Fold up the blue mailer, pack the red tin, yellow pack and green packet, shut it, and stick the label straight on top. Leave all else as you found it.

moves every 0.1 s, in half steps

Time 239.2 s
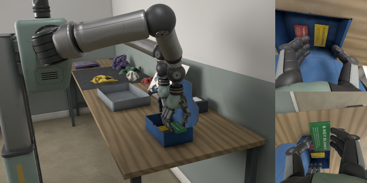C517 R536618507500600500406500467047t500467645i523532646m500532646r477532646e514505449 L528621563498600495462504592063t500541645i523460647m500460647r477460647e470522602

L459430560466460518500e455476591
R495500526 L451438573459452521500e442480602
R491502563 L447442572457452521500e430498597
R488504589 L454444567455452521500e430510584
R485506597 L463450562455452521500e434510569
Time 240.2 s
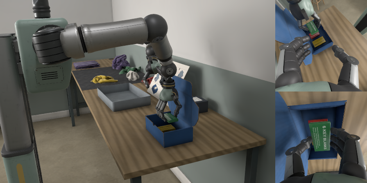C517 R532622546500600500406500467047t500467645i523532646m500532646r477532646e511513484 L521591589503564424403521514062t500541645i523461647m500461647r477461647e443524637

R493556540 L564466499457452521500
R496570514 L567466496457452521500
R498570502 L567466494458452519500
R498558496 L551474494468462514500
R496542498 L523486497485480506500
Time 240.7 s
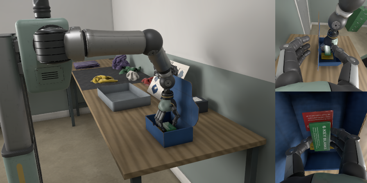C517 R532639552500600500406500467047t500467645i523532646m500532646r477532646e508526493 L539583589529536411405500469062t500541645i523461647m500461647r477461647e443539635

R496524498
R498510496
L496498496
hold
hold
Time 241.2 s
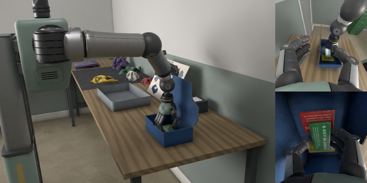C517 R532642552500600500406500467047t500467645i523532646m500532646r477532646e508528494 L540582589531534411406499467062t500541645i523461647m500461647r477461647e442540635

hold
hold
L497498494
L497498492
hold
hold
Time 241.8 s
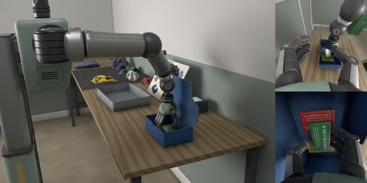C517 R532642552499600500406499467047t500467645i523532646m500532646r477532646e508528493 L539582588531534411406499467062t500541645i523461647m500461647r477461647e442541635

L498498498
Rt500510498i500494499m500494499r500494499 Lt500499500i500501500m500501500r500501500
Rt500504500i500498500m500498500r500498500 Lt500495500i500505500m500505500r500505500
Rt500499500i500501500m500501500r500501500 Lt500492500i500508500m500508500r500508500
Lt500490500i500511500m500510500r500510500
Rt500499500i500501500m500501500 Lt500493499i500504500m500504499r500504499
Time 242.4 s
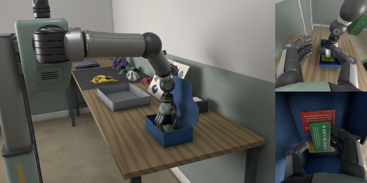C517 R532642552500600500406500467050t500465645i523533647m500533647r477533646e508528493 L540582589531535411406499467047t500534645i523469647m500469647r477469647e442540635

Ri500501500m500501500r500502501 Lt500499500
Rt500498500i500503500m500503500r500504501 Lt500498500i500502500m500503500r500503500
Rt500496500i500504500m500504500r500506501 Lt500494499i500504499m500504500r500504500
Rt500495500r500507501 Lt500484496i500509498m500509499r500509499
Rt500497500i500502500m500502500r500507501 Lt500498500i500502500m500501500r500501500
Rt500499500r500508501 Lt500502501
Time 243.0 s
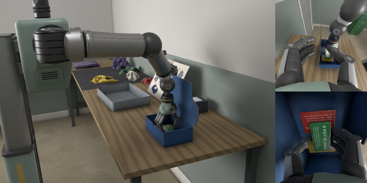C517 R532642552500600500406500467058t500461645i523537647m500537647r477534646e508528493 L540582589531535411406499467031t500523643i523475646m500475646r477475646e442540635

hold
R496498496r500508501
R496468496
R496430496e507450491
R499408488504508500500r500498500e514434469
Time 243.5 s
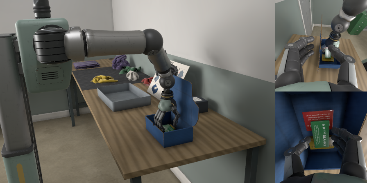C517 R532635552500600500406500467058t500461645i523537647m500537647r477542647e509523492 L540582589531534411406499467039t500529645i523473647m500472646r477472647e442541635

R499410478507518505500r500496500
R503434456515540510500r500495500
R505466436522560515500
R507484422528570517500
R505492424528570515500
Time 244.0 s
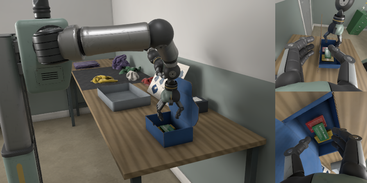C517 R533620540495598518401493508058t500461645i523537647m500537647r477538647e516517462 L540582589531535411406499467039t500529645i523473647m500472646r477472647e442541635

R503498426528570517500
R504502430530570522500e484540363
R508514432529568528500
R511526437528564533500
R513538439528560537500
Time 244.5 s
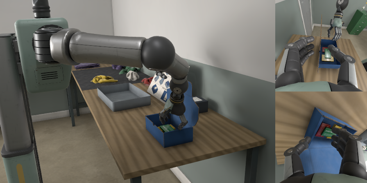C517 R535623522494588546429464561058t500461645i523537647m500537647r477537647e510528426 L540582588531535411406499467039t500529645i523473647m500472646r477472647e442540635

R515542443528558539500
R509544459523542531500
R503540478514524518500
R499536494507512509500
R498530502502504502500
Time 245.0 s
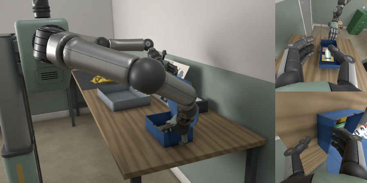C517 R538633513493577563464439571058t500461645i523540646m500537647r477537647e502540415 L540582588531535411406499467039t500529645i523473647m500472646r477472647e442540635

R496522504
Ri500495501
Ri500493501
Ri500492501m500497500
Ri500490501m500496500
Ri500489501
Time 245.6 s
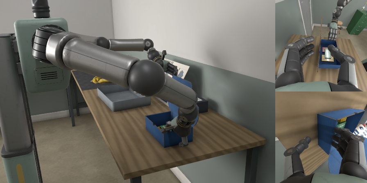C517 R538635513492576564465437570061t500461645i523543646m500540646r477537647e502541415 L540582588531535411406499467039t500529645i523473647m500472646r477472647e442540635

Ri500488501m500495501 L498498502
Ri500488501 L498500504
Ri500487501 L498500504
Ri500487500m500495500
Ri500487500
Ri500486500
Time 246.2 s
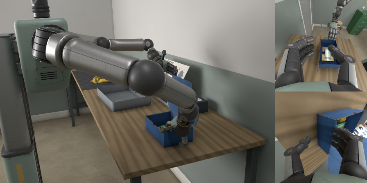C517 R538634513492576565465437569059t500461645i523541646m500538647r477537647e502541415 L539582589531535411406499467039t500529645i523473647m500472646r477472647e442540635

Ri500486500 L501500494t500498500i500502500m500502500r500502500
Ri500485500 L507508475t500495500i500505500m500505500r500505500
L513518453
Ri500485500 L517522444t500495500i500505500m500505500r500505500
Ri500484500 L516518449t500495500i500505500m500505500r500505500
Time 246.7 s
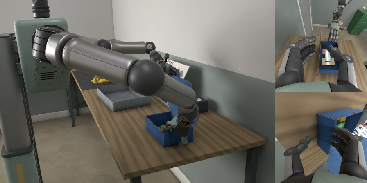C517 R538634513492576565465437569058t500461645i523540646m500537647r477537647e502541415 L543586579531535411406499467029t500524645i523478647m500477646r477477646e444544632

L507510471t500495500i500505500m500505500r500505500
Ri500483499m500496499 L501502492t500495500i500505500m500505500r500505500
Lt500495500i500505500m500505500r500505500
L494500499501502494500t500495500i500505500m500505500r500505500
Ri500483499 L475504491509502473500t500495500i500505500m500505500r500505500
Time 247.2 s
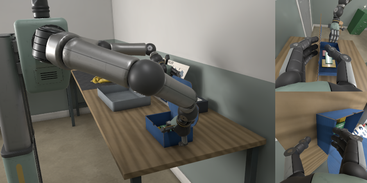C517 R538634514491576565465437569058t500461645i523539646m500537646r477537647e503541415 L543587576532534412405503468015t500517645i523485647m500484647r477485647e445546631

Ri500482499 L457508485518500450500t500495500i500505500m500505500r500505500e410546548
L447508486521500440500t500495500i500505500m500505500r500505500e398544549
Rm500497500 L449506484519500440500t500495500i500500499m500505500r500505500e409536536
Re507498511 L457512485519500440500t500495500i500499499m500505500r500505500
R496518498i500482499m500498500 L465516488519500440500t500495500m500505500r500505500
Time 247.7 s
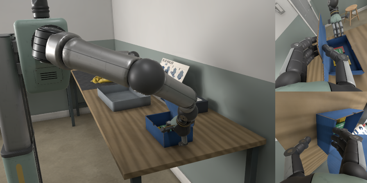C517 R538634514491576565465437569057t500461645i523539646m500536646r477537647e503540415 L531589572550528418423558474002t500511645i523485647m500491647r477491647e421556642

Ri500481499 L469518488519500440500t500495500i500501500m500505500r500505500
Rm500499500 L469520488519500440500t500495498i500505499m500503499r500502499
L473524491521502440500t500485492i500513495m500508495r500506496
L479528492521502440500t500477486i500520492m500514493r500511494
L485530494521500440500t500475484i500522491m500515492r500511494
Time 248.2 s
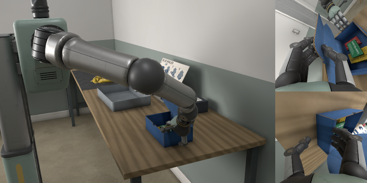C517 R538634514492576565465437569057t500461645i523539647m500536646r477537647e503540416 L524594570561512422467594489000t500507644i523483647m500491647r477499643e407562643

Ri500480499m500501501 L486532496521500440500i500522491m500516492
L492532499521500440500t500477486m500517492
Ri500480498 L498534500521498440500t500478487e506524483
Rm500501500 L502534502521498440500r500509496
Ri500479498 L504534502521500442500
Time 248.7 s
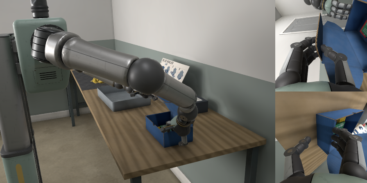C517 R538634514492576565465437569058t500461645i523539647m500537647r477537647e503540416 L522599569562490422524597507000t500506643i523486646m500491646r477496644e406569639

L504534502523500442500i500517493r500512495
Ri500479498 L506534503523498442500
L511530505521498442500r500514493
L517528508521500442500
L521526508523500444500
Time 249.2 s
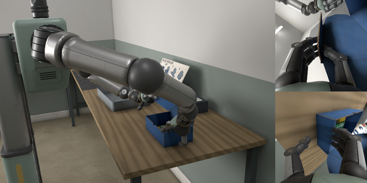C517 R538634514492576565465437569059t500461645i523538647m500538647r477537647e503540416 L524604570552473419572565524000t500506643i523488646m500491646r477495645e415576630

Ri500479497 L517524508520500452500i500514494r500515492
L509518505510500479500
Ri500478497 L502510502499500512500
L496502502489500541500t500479488i500513495r500517492
L492498499481502558500
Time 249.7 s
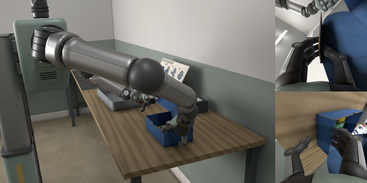C517 R538634514491576565465437569059t500461645i523538646m500538647r477537647e503540416 L525604570553474419571566525000t500506644i523489646m500492646r477494645e418577629

L492494499480502564500
L494490499480500564500
L496488500480500566500i500511495r500518491e470472533
L498486500479502564500e478470530
Ri500478497 L500484500479502564500
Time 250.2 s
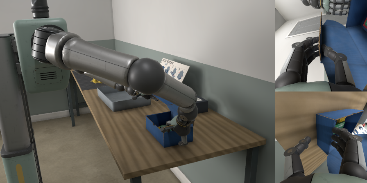C517 R538634514491576565465437569059t500461645i523538646m500538647r477537647e503540416 L524599570562491422524597508000t500507644i523489646m500492646r477495645e408571637

L500486500481500560500
L500492500490500537500
hold
hold
Ri500481498m500499500 L502504502t500479488m500515493r500516491
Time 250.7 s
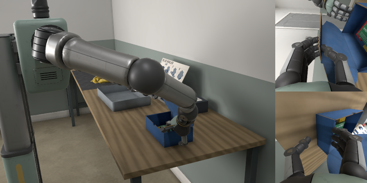C517 R538634514491576565465437569059t500461645i523538646m500538647r477537647e503540416 L524597570564499423504600501000t500507644i523489646m500492646r477495645e406567640

Rt500504500i500494500m500496500r500496500 L502504502498502504500t500490495i500505498m500507497r500508496
Rt500505500i500498500m500495500r500495500 L499504506t500501500i500501500m500501500r500500501
Rt500505500i500499500m500495500r500495500 L492504513499500506500i500499500m500499500r500499500
Rt500505500i500499501m500499500r500495500 L481502526499500506500
Rt500505500i500499501m500500499r500499500 L464500546502502504500t500500499i500499500m500499500r500500499
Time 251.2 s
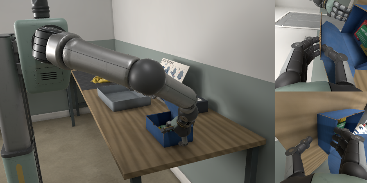C517 R538635513492576565465437569056t500466645i523543646m500540647r477535647e503540415 L521597573563500423501600501001t500509645i523487646m500490647r477492646e404566641

R494510499t500503499i500497500m500498499r500498499 L455498561506506501500t500501499i500498499m500499499r500500499
R496486496t500505498i500495500m500496499r500496499 L465498562525514489500t500506500i500495500m500495500r500495500
R501460488494496495500t500503499 L484496552545524473500t500511501i500491500m500492499r500490501
R510438483496482481500t500504499i500495500m500496500r500496500 L497494542554530466500t500514501i500488501m500489500r500487501
R513432475495468469500t500504500i500496500m500496500r500496500 L500494534556532464500t500514500i500487500m500488500r500486501
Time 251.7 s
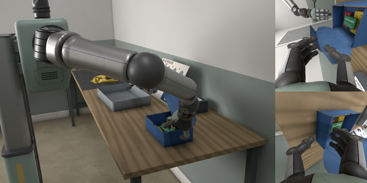C517 R540625510494578562453443567047t500471644i523538646m500536646r477531646e502535412 L515597588550517415523592532020t500519645i523478647m500481646r477483646e403553648

R513436473496458461500t500499501i500499501m500499501r500500501 L499494530556532466500t500512500i500489500m500489500r500488500
R513442473497454457500i500497500m500497500r500498500 L498494532558530464500i500494500r500491500
R515446476495452457500t500498501i500495500m500495500 L501494530558530464500t500505500i500498500m500496500r500495500
R514446480495450457500r500498500e501460494 L501494528558530464500i500501500
R518452486497452457500i500495500m500495500e498462496 L505496525558530466500i500502500e536438502
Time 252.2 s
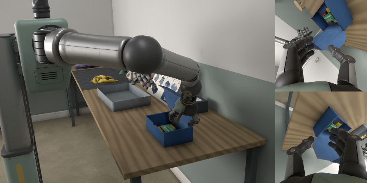C517 R544610504500582557412473538043t500471645i523533646m500531646r477528646e500524407 L516597596538548421561551560038t500529645i523470646m500473646r477473646e412537651

R519456492497452457500i500495500 L510498519558532466500
R522462501497452457500i500495500 L517498512558532466500
R525466509497452457500t500508498m500496499r500496499 L522500505558530466500
R528472517495452455500t500499500m500499500r500499500 L526500499558530464500
R531476524495452455500t500499500 L527502497558530464500
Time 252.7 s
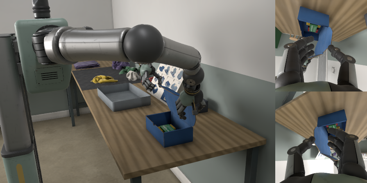C517 R552601506508582556401513494036t500473644i523528646m500527646r477526646e501518408 L522598599538573444586494551039t500529645i523472646m500472646r477473646e419525650

R531478526497452457500r500502501 L527502495558528466500
R529480526497456459500 L527502495556526468500
R518488516499472474500r500501500 L517500496535516480500
hold
L496500500502500500500
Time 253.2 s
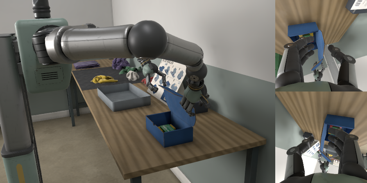C517 R557598510512581558412535469039t500471645i523528646m500528646r477528647e503516412 L527599599545581463588465531039t500529645i523472646m500472646r477473646e424520648

L496498500
hold
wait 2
L498500498
R498498498 L498500498
hold
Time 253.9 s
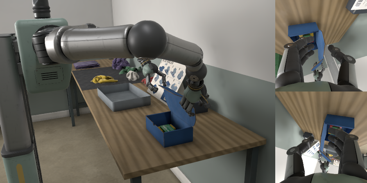C517 R557598510512581558411535470039t500471645i523528646m500528646r477528647e503516412 L527599598545581463589465531039t500529645i523472646m500472646r477473646e424520648

hold
hold
R493514511502512502500t500503500i500497500m500497500r500497500 L507514493t500497500i500503500m500503500r500503500
R487528523502522504500t500505500i500495500m500495500r500495500 L514530485498496502500t500495500i500505500m500505500r500504500
R491536527502520504500e514516522 L518538484
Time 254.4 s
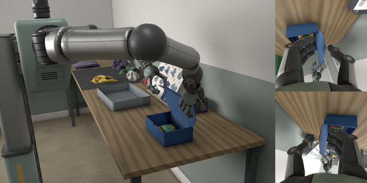C517 R556602513516581557408533479034t500474645i523525646m500525646r477525647e504518413 L529603596545581463588466533033t500526645i523475646m500475646r477475646e427522647

R497538528502514502500t500505500i500495500m500495500r500495500e517516526 L518536484500498502500t500495500i500505500m500505500r500504500
R501538528502508500500t500504500i500496500m500495500r500495500e517520530 L516536484t500495500i500505500m500504500r500504500
R503534525t500504500i500496500r500495500 L516532484i500505500m500504500r500504500
R502520514t500504500i500496500m500495500r500495500 L507520491t500496500i500505500m500504500r500504500
R499504506t500504500i500496500m500495500r500495500 L502502496t500496500i500505500m500504500r500504500
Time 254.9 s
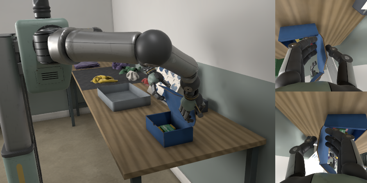C517 R557611519518580557407533484022t500479645i523519646m500518646r477518647e507522419 L533611593544582463589467533022t500521645i523482646m500481646r477480646e433526643

Rt500504500i500496500r500495500 Lt500496500i500505500m500504500r500504500
R494498497500504500500t500504500i500496500m500495500r500495500 L496498498498496500500t500496500i500505500m500504500r500504500
R490500499501520506500t500504500i500496500m500495500r500495500 L491500495494480501500t500496500i500505500m500504500r500504500e494502503
R482502500505536511500t500504500i500496500r500495500 L485502490492464503500t500496500i500505500m500504500r500504500
R478500501507544513500t500504500i500496500m500495500r500495500 L481502488489456505500t500496500i500505500m500504500r500504500
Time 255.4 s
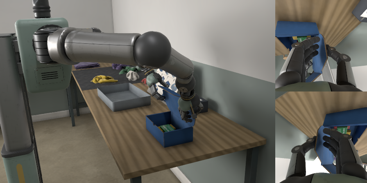C517 R555611519524580554404528502010t500484645i523514646m500512646r477511647e506523418 L532611592549581468581471550011t500516645i523489647m500487646r477486646e431527645

R476500501509546513500t500504500i500495500m500495500r500495500 L479500488487456505500t500496500i500505500m500505500r500504500
R477500503509546513500t500499500i500495500m500495500r500495500 L482500486487456505500t500501500i500505500m500505500r500504500
R479500506511544513500i500495500m500495500r500499500 L483502486487454505500i500505500m500505500r500504500
R481500510513544514500i500495500m500496500r500500499 L488500482488456503500i500504500m500505500r500504500
R479500512513544514500i500495500e507506513 L488502481486456502500m500505500r500504500
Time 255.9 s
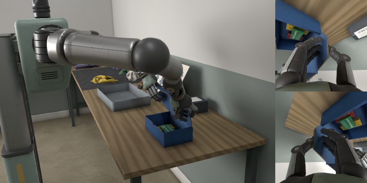C517 R550612520536579549411513544007t500481646i523507647m500505647r477510647e506527416 L528612588557580480554482582006t500517645i523495647m500493647r477491646e428531646

R479500512513544514500t500512495i500496498m500496498r500493497 L490500481484456502500t500493498i500502499m500502499r500501499
R478500514513544514500t500523490i500493496m500492496r500487496 L490500481481456504500t500482492i500507496m500506496r500506497
R480502514515544512500t500531484i500489494m500488493r500482493 L490500479481458504500t500472486i500512494m500510494r500510495e519506488
R484500516517546510500t500526486i500491495r500482492 L490500479484458502500t500473485i500512494m500510494r500513494e522508486
R484500514517544508500t500523488m500486493r500482492 L494500479484456498500t500477488m500512495r500514494
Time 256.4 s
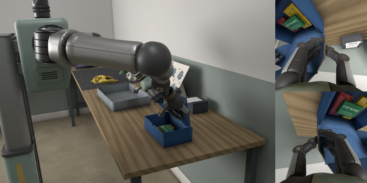C517 R546612524547578542437496577000t500489643i523500643m500504645r477508647e507530420 L526612584561579492516498599000t500511643i523500644m500496645r477492646e431534644

R486500517517544508500m500485493 L497502477482456496500m500512494
R486502517519544506500t500522489 L499502478481458494500
R486502517522544505500i500493497 L501500478481458494500
R482506514522536499500e504526519 L501500478481458494500
R479512510525528489500e496528502 L501500478483460492500
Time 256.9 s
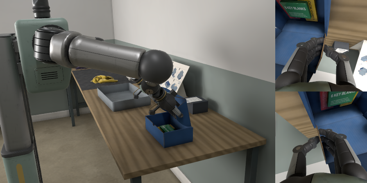C517 R543613528560571537469477592000t500489643i523502644m500503646r477506647e509536427 L526613578566575503477516596000t500511643i523500645m500496645r477492646e436541639

R477516503522518484500t500521489i500491495m500485492r500485492 L496502481487470490500
R478518497518510484500 L493502487491480487500
R480518498514504483500 L491504491494486485500t500479489i500511494m500513494
R480518498514502485500 L493506493496488485500
R482522498512500485500e511506529 L493510493496492485500e496500504
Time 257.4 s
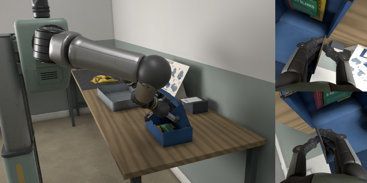C517 R539616528572556542473467590000t500489643i523502644m500504646r477506647e508540426 L525615575574566510465527590000t500511643i523499645m500496645r477492646e435546638

R484522496510498481500e513514544 L491510493498494486500e504486502
R487522492510496481500e510528552 L491510493498496484500
R489524493510496481500e504540553 L491510491498498482500
R489524493510498479500t500520490i500489494m500484491e496556548 L489512493498498482500
R489524495508498479500e487566541 L489512493498498482500i500512493m500513493
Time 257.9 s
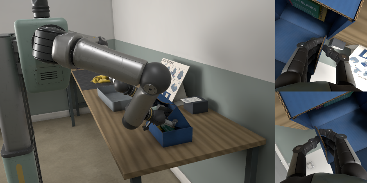C517 R536620527579538548466463586000t500489643i523502644m500504646r477507647e509547437 L522618574584553512467532589000t500511643i523499645m500496645r477493645e440540637

R489524495508498479500e480570530 L489514495498500480500e562484455
R491524495508498479500e472574519 L488514497500502480500e561500445
R491524495508498479500e462578502 L488514497500502480500e531542455
R491522495506500481500e462566494 L488514497503500478500e502582466
Re478536495 L486518498503500476500e483602470
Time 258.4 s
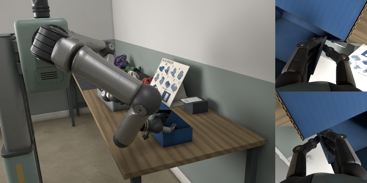C517 R535625526584521550459463584000t500489643i523501644m500504646r477507647e502565440 L520622573593535511475535590000t500511643i523499645m500496645r477493645e452546624

L487520494503502474500e456612481
R498502498t500519491m500483490 L487520492505502474500e415622500
L488512499504500482500t500479489i500513492r500512494e425588505
Le465534504
L498500502
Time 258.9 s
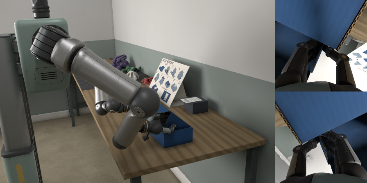C517 R534625526584521550459464584000t500489643i523502644m500504645r477506646e501567440 L518625573597521512481535592000t500511643i523500644m500496645r477492646e438569622

hold
Rt500515493i500491495m500486493r500488495
R498498498t500506497i500496498m500495497r500495498
Rt500499500i500501500m500501500r500501500e495502487
R494498497 Lt500480490r500515493
R488498497i500501500m500501500e488510482
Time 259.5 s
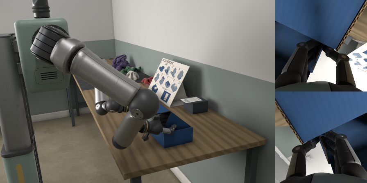C517 R534625526584521550459464584001t500487644i523502644m500505646r477509647e500567439 L518625573597521512481535592000t500511643i523500644m500496645r477492646e438569623

R465498488t500500499i500502500r500500499e473526469
R440498477t500498499i500503500m500502499r500502499e451544450
R427498469t500494500i500510501m500508500r500508499e433552438
R427498465498498500500t500488501i500516502m500515501r500514500e427544433 Li500511494m500514492r500515492
R447488454488486503500t500484501i500518502m500517501r500517499e456490406
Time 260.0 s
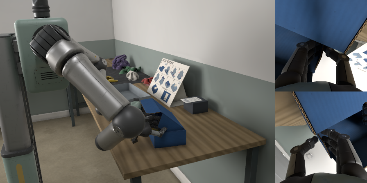C517 R520625520584522550459464584013t500481644i523510645m500511646r477517647e486578425 L518625573597521512481536592000t500511643i523501643m500496645r477492647e438568623

R470476444477470505500t500485501i500517502m500516501r500519499e484426377
R495466443471460507500t500487501i500515501m500515500r500518497e501376371
R510464449469458508500t500488500i500514500m500514499r500512499 Li500509495r500516491
R515464457467458510500t500492500i500510500m500509500r500504501
R514466469467460510500t500496500r500498502
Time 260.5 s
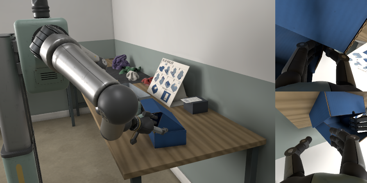C517 R518617507562542566434482573054t500463645i523533647m500534646r477539645e483549395 L518625573597521512481535592000t500511643i523501643m500496645r477492646e438568623

R515464478467462510500t500499500
R516462486466462512500t500501500
R519458496464460512500
R522454505462460512500
R526448515458456511500t500501500
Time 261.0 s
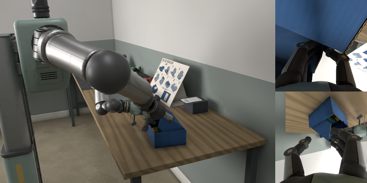C517 R521607505532568566412494548055t500462645i523535647m500535647r477536647e482529389 L518625573597521512481535592000t500511643i523501643m500496645r477492646e438568623

R529442524454452513500e588442575
R529438531452450513500e599428604
R528438539452450513500e599416634
R522444551450450512500e592408660
R517454564450450510500
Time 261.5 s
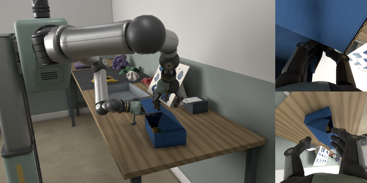C517 R527594513497592539400495504055t500463645i523535647m500535647r477536647e505510417 L519625573597521512481535592000t500511643i523501643m500496645r477492646e438568623

R507476581454454511500
R497496598461460510500
R490510604467466506500 Lt500481491i500509496m500514492r500516492
R484520603471470505500
R482528588477476503500e472504676
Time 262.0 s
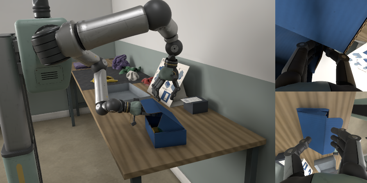C517 R526594537480598501406481472055t500463645i523535647m500535647r477536647e512501471 L518625573597521512481536592000t500511644i523501643m500496645r477491646e438569623

R481538562486484502500e467504625
R482546534494492499500e479518576
R484548512498496500500e494530532
R488540503e500528514
R494522499e499514508
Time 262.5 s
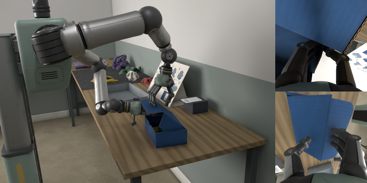C517 R522606547479597492409477465055t500463645i523535646m500535647r477536647e508505490 L518626573597522512481535592000t500512644i523501644m500496645r477492646e438569623

Re500506504
hold
hold
R492502499502508498500r500499499 Lt500488495i500506497m500509495r500510495
R486502500502514498500i500498500r500498499 Lt500498499i500501499m500502499r500502499
